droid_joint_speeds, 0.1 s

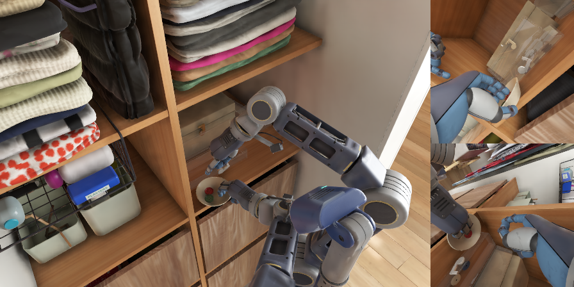R joints -38 -26 -15 96 11 77 -71, 450 -41 165, 39 -16 -91, 10 99 -13, 0, tips 28 65 79, 24 93 102, 4 34 53, -8 32 49. L joints -29 -28 36 136 -64 63 105, 428 -45 26, 57 14 -81, -80 -15 -59, 23, tips 13 -22 104, 18 -57 106, 3 -58 106, -10 -58 102. Torso joints 334. Camera -35 292 804, 60 -39 -70, -58 -81 -5

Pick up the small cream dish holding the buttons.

[0.00, 0.00, 0.00, 0.00, 0.00, 0.00, 0.00, 1.00, 0.000, 0.000, 0.000, 0.000, 0.000, 0.000, 0.000, 0.000, 0.000, 0.000, 0.000, 0.000, -0.01, -0.06, -0.04, 0.06, 0.00, -0.05, -0.01, 0.71, 0.000, 0.000, 0.000, 0.000, 0.000, 0.000, 0.000, 0.000, 0.000, 0.000, 0.000, 0.000, 0.000]
